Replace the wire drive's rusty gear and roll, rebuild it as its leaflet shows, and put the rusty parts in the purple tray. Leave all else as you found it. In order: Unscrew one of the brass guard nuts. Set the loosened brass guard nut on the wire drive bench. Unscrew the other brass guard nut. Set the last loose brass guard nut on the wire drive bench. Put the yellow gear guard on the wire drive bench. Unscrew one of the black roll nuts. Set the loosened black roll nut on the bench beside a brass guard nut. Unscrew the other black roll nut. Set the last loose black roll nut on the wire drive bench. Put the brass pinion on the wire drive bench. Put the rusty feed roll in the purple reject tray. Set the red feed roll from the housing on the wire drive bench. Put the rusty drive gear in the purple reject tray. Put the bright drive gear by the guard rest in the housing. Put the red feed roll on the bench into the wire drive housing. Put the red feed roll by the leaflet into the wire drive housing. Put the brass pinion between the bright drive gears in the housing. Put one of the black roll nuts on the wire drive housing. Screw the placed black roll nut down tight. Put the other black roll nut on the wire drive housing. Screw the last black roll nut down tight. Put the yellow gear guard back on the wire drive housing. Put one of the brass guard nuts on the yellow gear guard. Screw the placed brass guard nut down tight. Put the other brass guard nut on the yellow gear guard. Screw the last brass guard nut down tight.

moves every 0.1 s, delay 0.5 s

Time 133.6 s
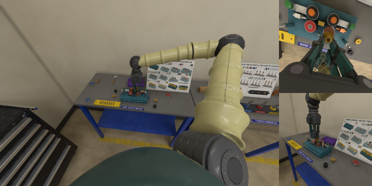C545 R499634406499600500599501486017e614548373 E465545

R538533512
R529541509
R518544506
R509543502
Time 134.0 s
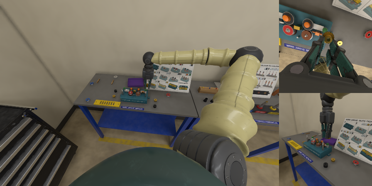C545 R521634413499600499599501486017e631560362 E465545

R503536500e497504504
R500528499
R499519499
R499511499
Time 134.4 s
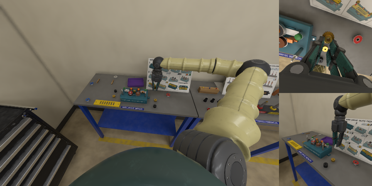C545 R536649418500600499599500486017e636568357 E465545

R500506499
hold
hold
R500501499500500500515
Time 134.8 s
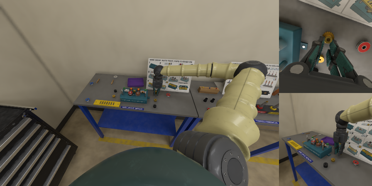C545 R538664418500600499599499487017e634568359 E465545

R499501499500500500504
R499494500
R499483500
R498471499
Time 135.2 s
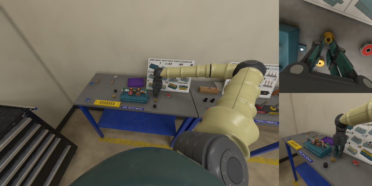C545 R538666418500600500599500487017e634568359 E465545

R496461498
R490454497
R482452495
R472456492500500499522
